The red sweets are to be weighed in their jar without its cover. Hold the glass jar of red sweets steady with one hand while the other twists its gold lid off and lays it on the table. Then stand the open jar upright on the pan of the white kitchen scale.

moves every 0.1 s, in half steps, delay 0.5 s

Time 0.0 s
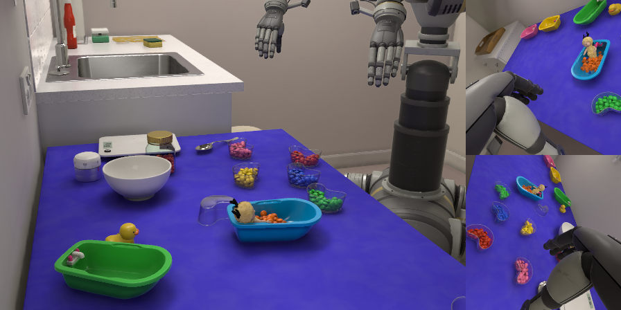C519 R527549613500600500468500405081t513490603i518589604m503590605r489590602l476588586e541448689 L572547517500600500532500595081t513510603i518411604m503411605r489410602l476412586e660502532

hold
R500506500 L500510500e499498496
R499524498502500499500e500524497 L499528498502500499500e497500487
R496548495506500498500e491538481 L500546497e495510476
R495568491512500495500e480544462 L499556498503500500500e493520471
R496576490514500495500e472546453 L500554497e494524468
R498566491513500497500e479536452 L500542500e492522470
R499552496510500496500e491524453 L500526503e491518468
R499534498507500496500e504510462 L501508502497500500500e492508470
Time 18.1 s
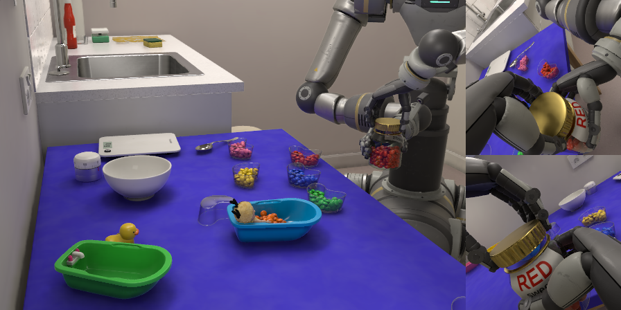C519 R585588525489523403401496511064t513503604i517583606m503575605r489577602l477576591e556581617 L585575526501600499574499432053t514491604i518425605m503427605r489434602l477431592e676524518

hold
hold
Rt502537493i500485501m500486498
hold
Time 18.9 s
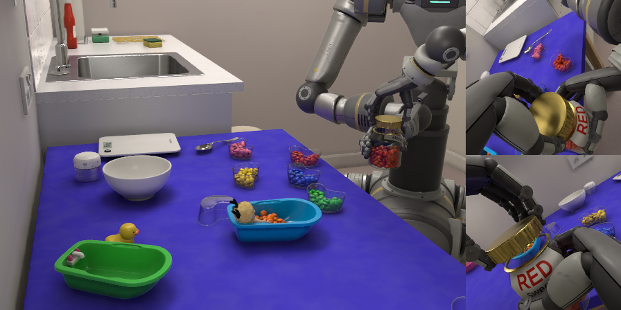C519 R584588525488524404401496511061t513503604i517578606m503575605r490577602l477576591e556581617 L585574526500600500581500442053t513491604i518425605m503427605r489434602l477431592e679522518

L500488500
R498500501 L499474496
R489498502500502500500 L497462487499498498500
R477498504500506500500 L492460475499494498500
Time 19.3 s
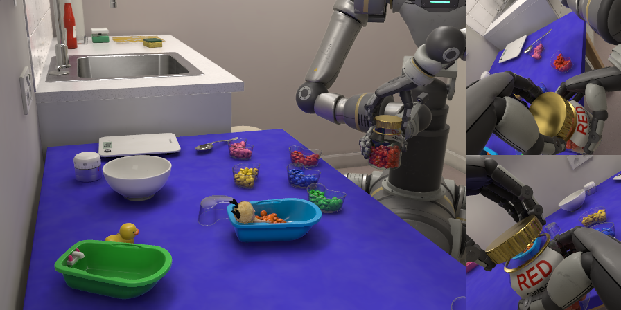C519 R584588525488524404401496511061t514503604i517578606m503575605r490577602l477576591e556581617 L585574526500600500581500442053t513491604i518425605m503427605r489434602l477431592e679522518

R463498506500510500500 L483462456500488500500
R451498508500512500500e480490507 L479470439500480500500
R436498508500516500500e474486510 L471484421500474500500
R423496512500520500500e472486514 L468500411500472500500
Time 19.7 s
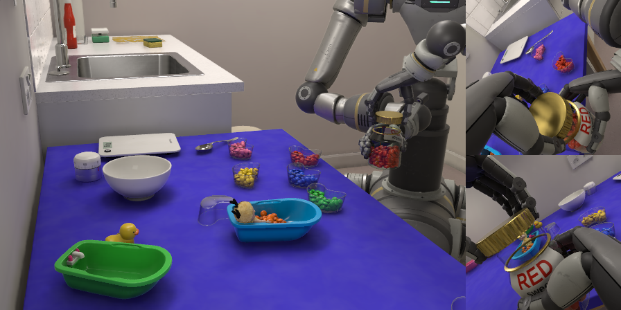C519 R583588525488524404401496511061t514503604i517578606m503575605r490577602l477576591e555581617 L585569525500600500582499442053t512492604i518425605m503427605r489434602l477431592e679520518

R410498515500522500500e469486516 L467522410500472500500
R404496517500524500500e466484519 L469544416500470500500
R399496519500526500500e470484521 L475568432498470501500
R398494520500526500500e485492529 L482586446498470501500
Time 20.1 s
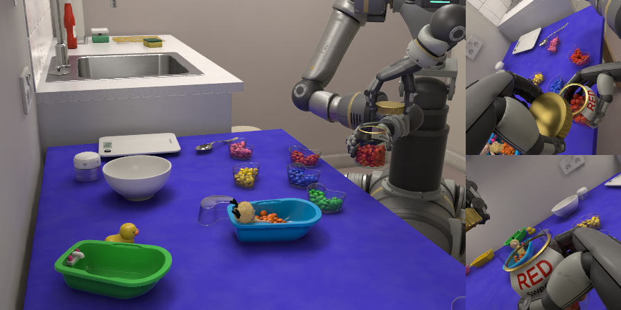C519 R573588527479523405402496520061t514503604i517578606m503575605r490577602l477576591e552579619 L580563512501600500589499454053t512492604i518425605m503427605r489434602l477431592e675516518

R398496523500526500500 L488598462498468501500
R399496524500526500500 L490602474497468500500
R399494524500526500500e486492520 L493598482499472498500
R400496529500526500500t500537493m501485498e494496521 L495592488500474500500
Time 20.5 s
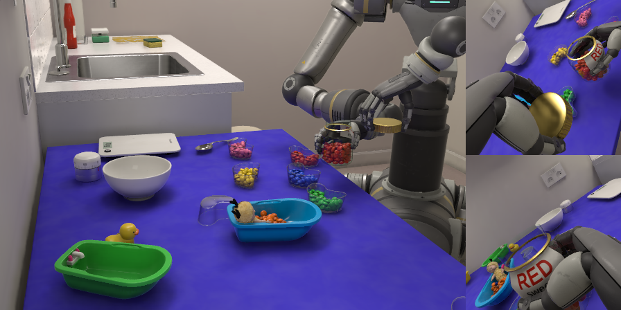C519 R552587530463523410407496537061t514503604i517579606m503575605r490577602l477576591e545576623 L574572494501600500597500474053t512492604i518425605m503427605r489434602l477431592e665520520

R400496531501526502500 L496580493498476501500
R401494533500526500500 L499570496498480501500
R401494533500526500500e496498511 L500558497
R404496536500526500500 L500548500
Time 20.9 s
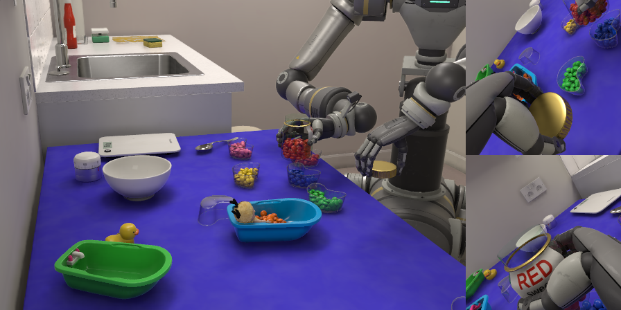C519 R529586535447523419416496554061t514503604i517579606m503575605r490577602l477576591e542574629 L572593488501600500600499496053t512492604i518425605m503427605r489434602l477431592e659530524

R405498540500526500500 L500534500
R405494543500526500500 L500522500t502475496i498516499m501510499r500501500
R409494548500526500500e497498505 Lt500491500i499505500m500503500r500501500
R411496551500526500500e500500506 Lt499500500i500499500m500499500r500499500
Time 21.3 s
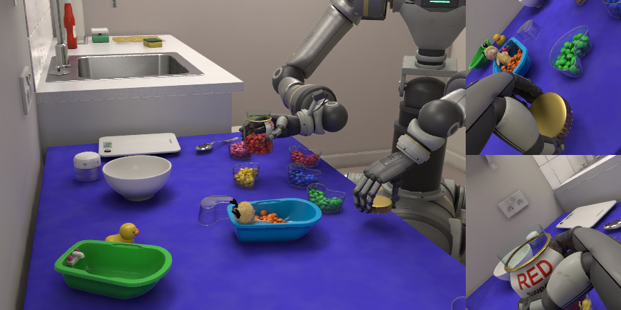C519 R507586542432523431428496569061t514503604i517578606m503575606r490577602l477576591e540573632 L571608487500600500599500510053t512492604i518425605m503427605r489434602l477431592e655538528

R414500556502526499500e491492505 Lt499500500l500499500
R415496561500526500500e482484507 Lt500500499i501499500m500498500r500498500l500498500
R420494567500526500500e492494507 Li500499500r500498500
R423494570500526500500e500500506 Lt500502500i500497500m500496501r500496500l500498500
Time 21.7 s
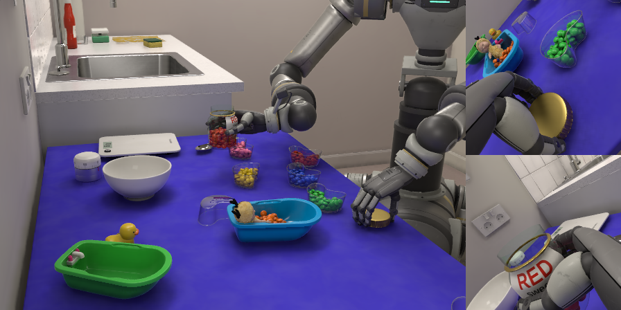C519 R486585552420523445443496582061t514503604i517578606m503575606r490577602l477576591e538571634 L571613487500600500599500510054t513493605i517425605m503427605r489434602l477431592e652541531

R427498571500526500500 Lt500507500i500493500m500492501r500491500l500495500
R425500573500526500500 L501506502500500497500t500512500i500491500m500487501r500487500l500492498
R427504574500528500500 Lt500514499i500492499m500483500r500487500l499489497
R427508571500526500500e481484493 Lt500508500i500496500m500482500
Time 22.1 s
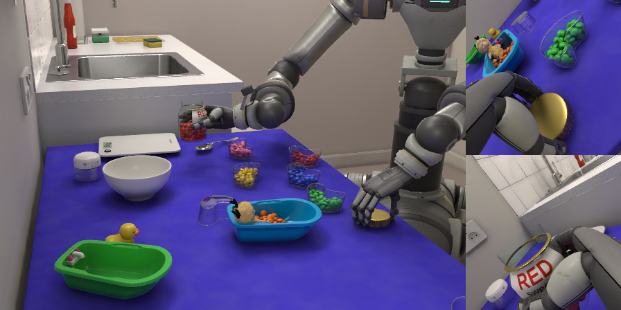C519 R468584566411523461459496591061t514503604i517578606m503575606r490577602l477576591e536570635 L571613487500600500599500510057t513495604i518424605m503426604r489433602l477429592e652541531

R433514566500520500500e481482493 L500508500t500500501i500499500m500486499
R439520561502514499500t499537493i501484501l501498501e485486495 Li500501501m500491499
R451528550500508500500e490490495 Li500503500m500499500l500498499
R463532537 Lt500497500i500504500m500508501
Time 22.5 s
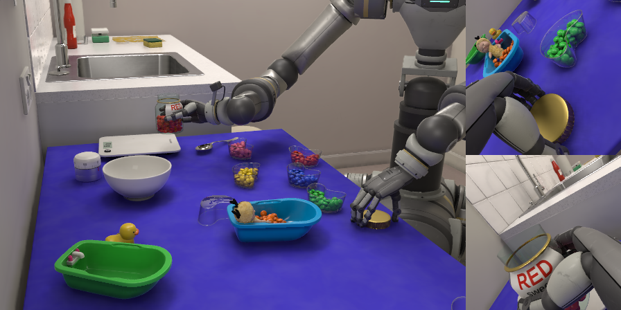C519 R451585583405523480478496597061t514503604i517578606m503575606r490577602l477576591e535568636 L571613487500600500599500510076t512505604i518415605m503419605r489420602l477422591e652541531

R479532521 L501504502i500503500m500509501
R491528511 Lm500509501
R497518503 Lm500508501
Lt501490502i500501501m500505502
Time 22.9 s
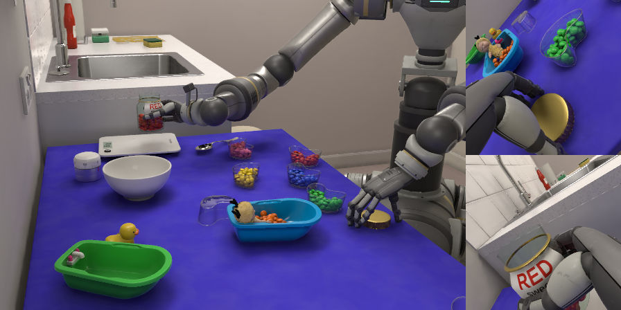C519 R438589596403523491489496599061t513503604i517578606m503575606r490577602l477576591e531565634 L571613486500600500599500511081t512507604i518414605m503406604r489416602l477418589e651541531

Lt501482502i500505501m500507502
Lt501481502i500507502
Lt500485501i500506501
Rt502537493l500497501 Lt500491500
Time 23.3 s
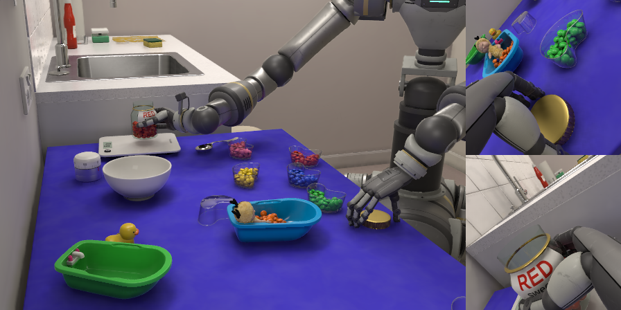C519 R435595599403523491489496599061t513503604i517578606m503575606r490577602l477576591e532565632 L571613487500600500599500510079t512506604i518417606m503411604r489416602l477418589e651541531

Lt500495500i500501500m500503500
R500500497 Lt500503500i500497499m500501500
Lt500503499r500504500l500502501
Lt500507499i500497499r501500500l500499499
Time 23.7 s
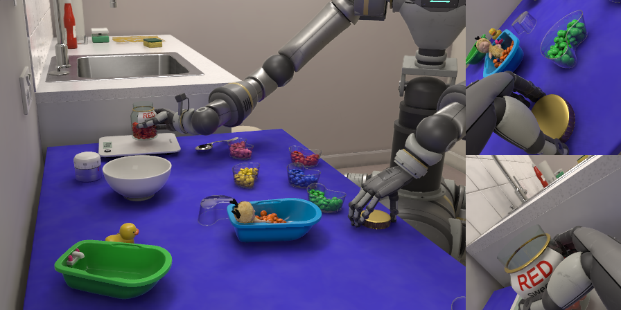C519 R435595599403523491489496599061t513503604i518578606m503575606r490577602l477576591e532565632 L571613487500600500599500510064t513495606i518421607m503415606r489416602l477418589e651541531

Lt500510499i500496499
Li500498499r500498500
R500502500 L503500500
R500510500 L503488500t500501500l499497499
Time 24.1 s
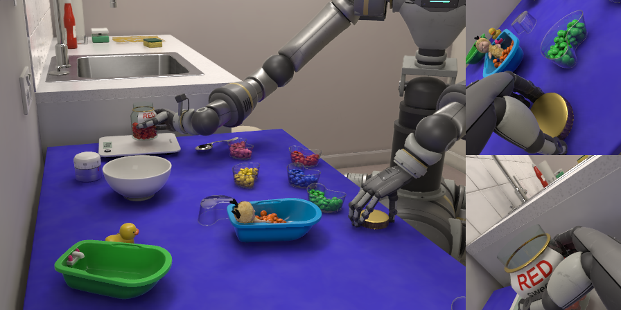C519 R435596599403523491489496599061t513503604i517578606m503575606r490577602l477576591e532565632 L571613487501600500599500510063t512494606i518420606m503416605r489417602l477418589e651541531

R502516499 L503468500t500498500i500501500m500502500
R502516499 L501450502t500501500i500499500m500501500
R500514500 L501442502
R500514500 L500438500i500499500
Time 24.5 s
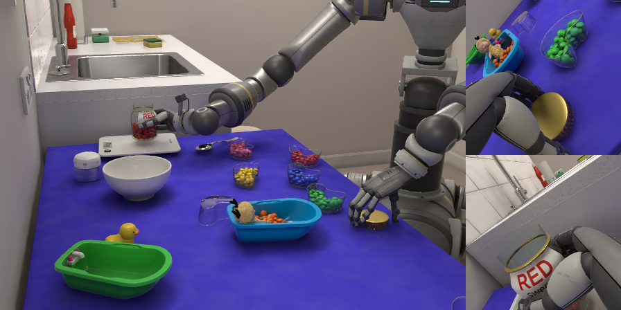C519 R435596599403523491489496599061t513503604i517578606m503575606r490577602l477576591e532565632 L571613487500600500599500510074t512503605i518417605m503415605r490417602l478420589e651541531

L500440500
L500448500
R500506500 L498466501
L500486500
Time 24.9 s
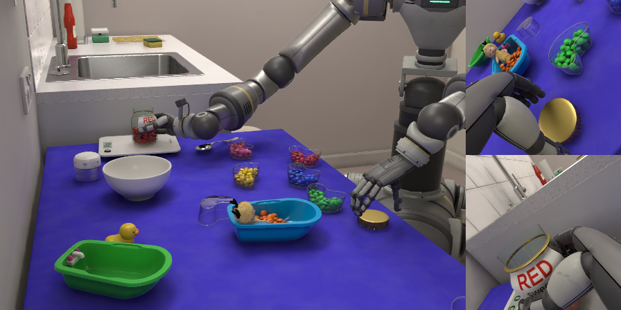C519 R435599599403523491489496599061t513503604i517578606m503575606r490577602l477576591e532566630 L571604487501600500599499510075t512504605i518417605m503417605r489417602l477417588e656535526

hold
hold
Rt502537493i499485501l499498501
hold
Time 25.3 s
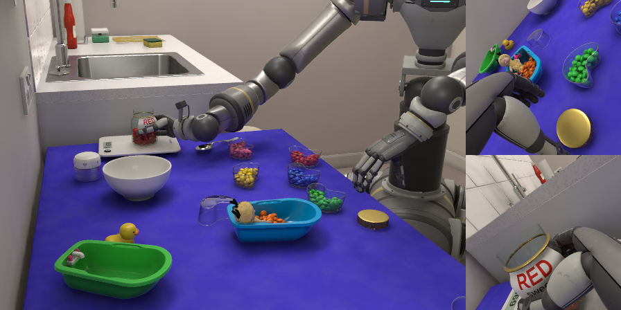C519 R435600599403523491489495599061t514503604i518578606m504575606r490577602l478576591e533566629 L571593487501600500599499510075t512505605i518416605m503417605r489417602l477417588e660529523

R500500500500500500500
hold
hold
hold
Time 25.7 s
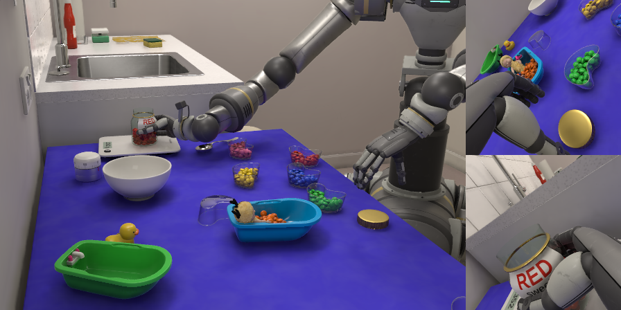C519 R435600599403523491489495599061t514503604i518578606m504575606r490577602l478576591e533566629 L571592487501600500599499510075t512505605i518416605m503417605r489417602l477417588e660529523

R500500500500500500500
L500500500
hold
hold
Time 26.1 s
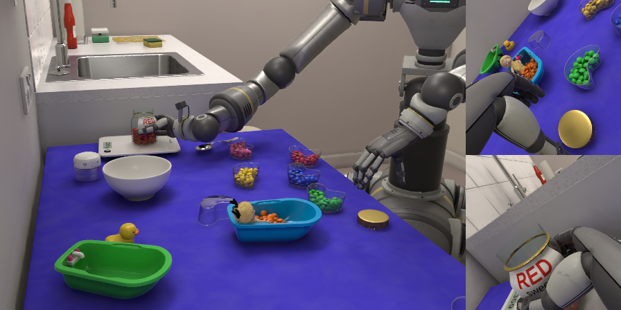C519 R435600599403523491489495599061t515503604i518579606m503575606r490577602l477576591e533566629 L571592487501600500599499510075t512505605i518416605m503417605r489417602l477417588e660529523

Rt500535494m500486498l500498501
R500502500t499517499i500493501m500493499r500498500l500499500
R501504502499500498500t501500500i500500501m501500500r500501500l500501500
R503506500t500499500i500501500m500501500
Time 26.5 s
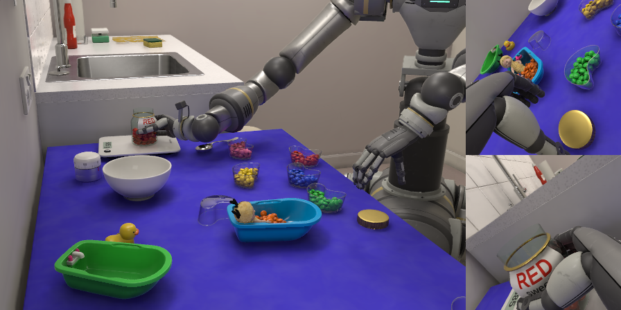C519 R435600599403523491489494599061t515503604i517579606m503575606r490577602l477576591e533566629 L571592487501600500599499510075t512505605i518416605m503417605r489417602l477417588e660529523

Rr500501500
Rt499500500i499499500m499501500r500501500l500501500
Rt500499500i499500500m500502500r500502500l500502499
Rt499496500i499504500m500506500r500505500l500505498
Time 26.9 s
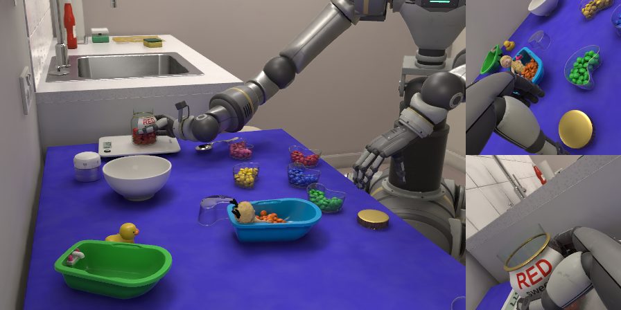C519 R435600599403523491489495599063t515502604i518580606m503576606r490578602l477576591e533566629 L571592487501600500599499510075t512505605i518416605m503417605r489417602l477417588e660529523

Rt498490500i500506499m500508500r500508500l500507497
Rt497488498i500507498m500510500r500507500l499510495
Rt498492499i500505498r500506500l499507497
Rt499498500i500505498r500504500l499504498
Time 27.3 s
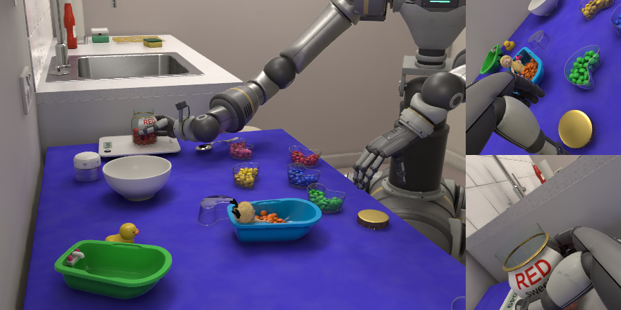C519 R435600599403523491489495599067t515500604i518582606m503578606r490579602l477578591e533566629 L571592487501600500599499510075t512505605i518416605m503417605r489417602l477417588e660529523

Ri500503499m500502499
Rl500501499
Ri500501500
hold
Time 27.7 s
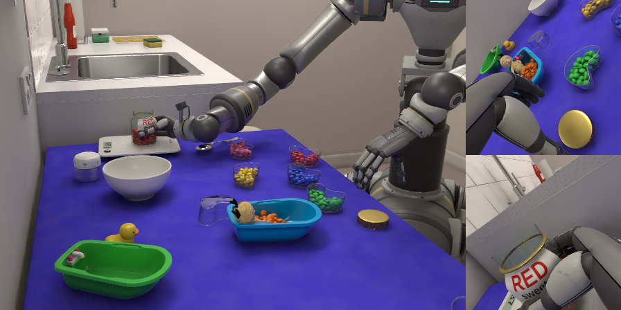C519 R435600599403523491489495599081t513489603i517587605m503588606r490587602l477586587e533566629 L571592487501600500599499510075t512505605i518416605m503417605r489417602l477417588e660529523

hold
hold
hold
hold
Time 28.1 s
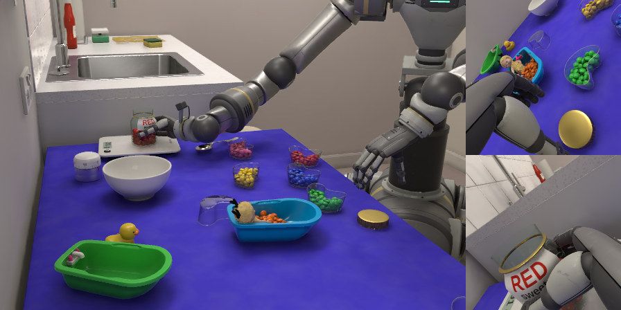C519 R435600599403523491489495599081t513489603i517589604m503590605r490590602l477586587e533566629 L571592487501600500599499510075t512505605i518416605m503417605r489417602l477417588e660529523

hold
Rt500501500
hold
hold
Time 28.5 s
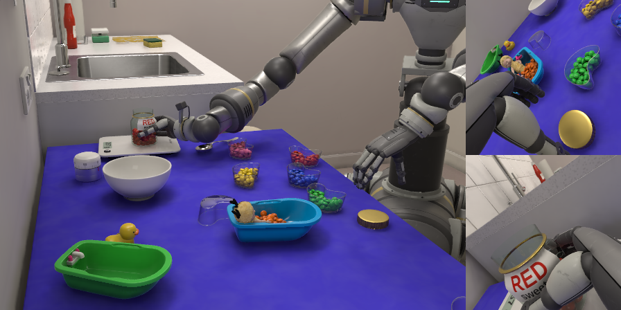C519 R435600599403523491489495599081t513489603i517589604m503590605r490590602l477585587e533566629 L571592487501600500599499510075t512505605i518416605m503417605r489417602l477417588e660529523

hold
R508496501t500499500
R521492503
R538482507
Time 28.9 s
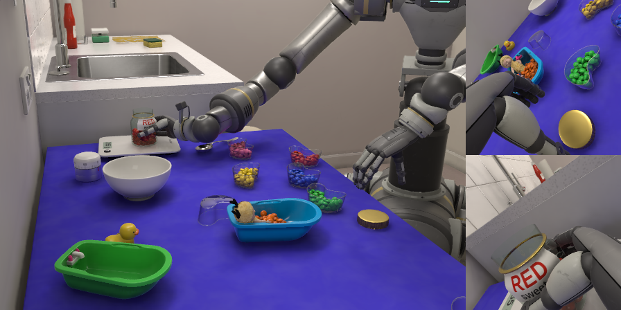C519 R435600599403523491489495599081t513490603i517589604m503590605r490590602l477585587e533566629 L571592487501600500599499510075t512505605i518416605m503417605r489417602l477417588e660529523

R551474506
R561462506
R568452505
R566444506e537522545
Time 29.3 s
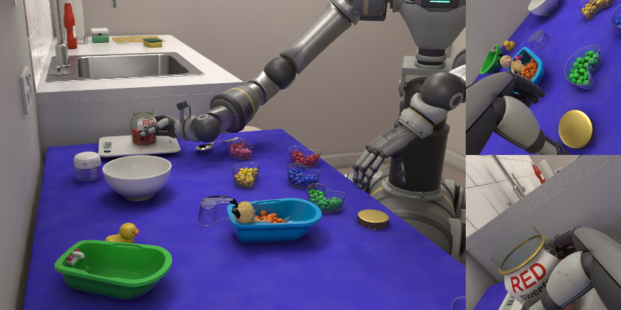C519 R437600599403523491489495599081t513489603i517589604m503590605r490590602l477585587e533567632 L571592487501600500599499510075t512505605i518416605m503417605r489417602l477417588e660529523

R562442507e545528533
R551448506e538524522
R538456504498500501500e530518511
R524472503e522514504
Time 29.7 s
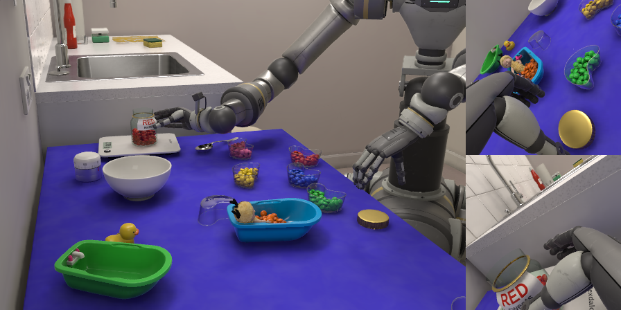C519 R450592600403524491489495599081t513489603i517589604m503590605r490590602l477585587e537569644 L571592487501600500599499510075t512505605i518416605m503417605r489417602l477417588e660529523

hold
hold
hold
hold
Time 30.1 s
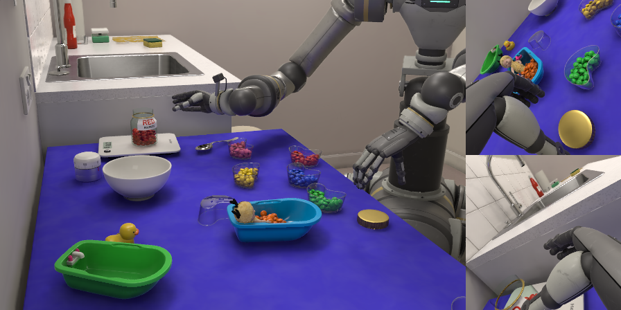C519 R461581602403524490489496599081t513489603i517589604m503590605r490590602l477585587e545574649 L571592487501600500599499510075t512505605i518416605m503417605r489417602l477417588e660529523

hold
hold
hold
hold
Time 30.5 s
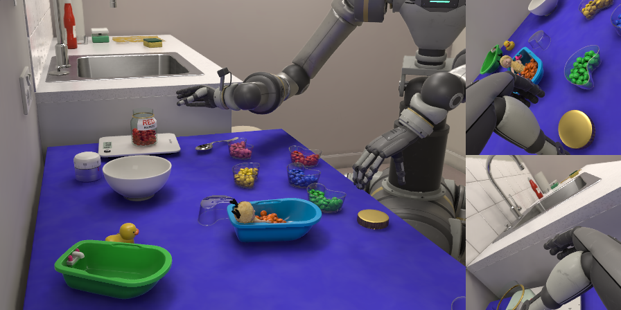C519 R462579602403523490489496599081t513489603i517589604m503590605r490590602l477585587e546575649 L571592487501600500599499510075t512505605i518416605m503417605r489417602l477417588e660529523

hold
hold
hold
hold
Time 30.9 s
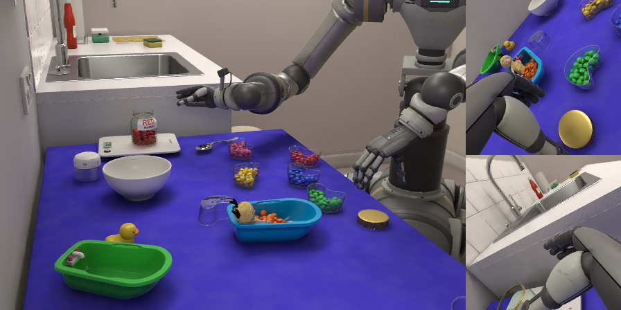C519 R462579602403523490489496599081t513489603i517589604m503590605r490590602l477585587e546575649 L571592487501600500599499510075t512505605i518416605m503417605r489417602l477417588e660529523

hold
hold
hold
hold
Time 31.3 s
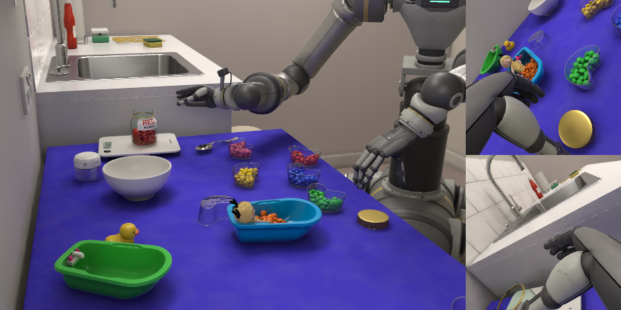C519 R462579602403523490489496599081t513489603i517589604m503590605r490590602l477585587e546575649 L571592487501600500599499510075t512505605i518416605m503417605r489417602l477417588e660529523

done
